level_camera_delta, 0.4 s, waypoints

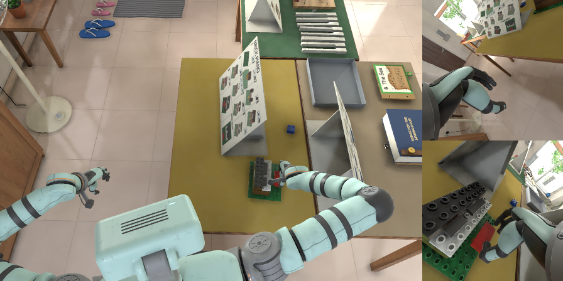R 266 1186 551, -10 99 -5, 11 6 99, 27, tips 13 12 91, 13 66 91, 5 37 63. L -369 1055 458, 0 100 0, -40 0 -92, 39, tips 12 -13 104, 18 -65 105, 3 -65 105. Base. Camera 2014, 0 86 52, 100 0 0

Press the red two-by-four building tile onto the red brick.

R500504500500500500492t500505500i500492500m500500500 L500500500500500500501t500500500i500499500m500499500 B500499500
